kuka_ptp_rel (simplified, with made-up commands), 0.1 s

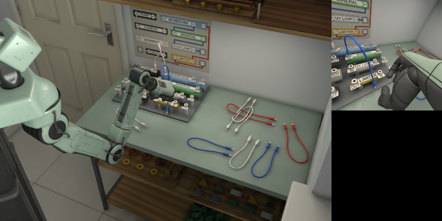R joints -32 29 113 -7 -105 40, 601 331 157, -2 35 -94, 99 -10 -6, 14, tips 22 33 128, 23 79 130, 8 53 90, -13 48 79. Torso joints 565. Base. Camera 163 -978 1249, 25 72 -65, 93 -36 -4

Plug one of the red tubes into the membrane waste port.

PTP_REL {A1 0.04, A2 0.03, A3 -0.16, A4 0.04, A5 0.09, A6 0.00}
GRIP(13.9)
SET_base({forward -9.7, left 0.2, turn_left -3.04})
